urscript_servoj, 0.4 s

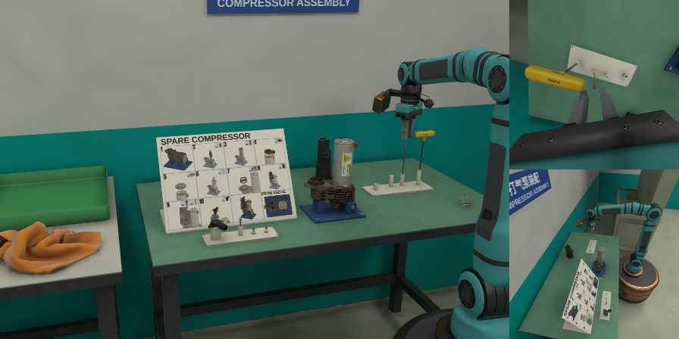R joints 15 -2 104 0 78 -35, 611 -147 942, 0 0 -100, -34 94 0, 22. Camera -814 1163 1444, 85 -42 -32, -44 -90 0
servoj([0.2611, -0.0416, 1.8187, -0.0011, 1.3608, -0.6035])
rq_move(204)

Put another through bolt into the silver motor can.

servoj([0.2603, -0.0334, 1.8684, -0.0010, 1.3034, -0.6028])
